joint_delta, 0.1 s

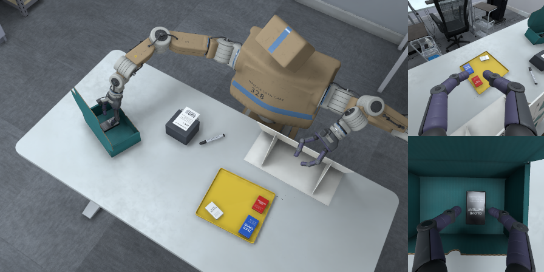R joints 126 60 -130 62 -64 9 -152, 496 -625 62, 35 -16 -92, -42 -91 0, 51, tips 0 -36 145, 0 32 146. L joints 144 63 -82 130 -70 14 -130, 416 224 333, 68 -45 -57, -55 -83 0, 25, tips 0 21 146, 0 -20 146. Torso joints 313. Base. Camera 1231 184 1602, -48 -21 -85, -48 88 5

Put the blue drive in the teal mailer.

R557464500468429524484511t500496501i500508501 L499500500500500500500501t500501500i500500500 B500500500
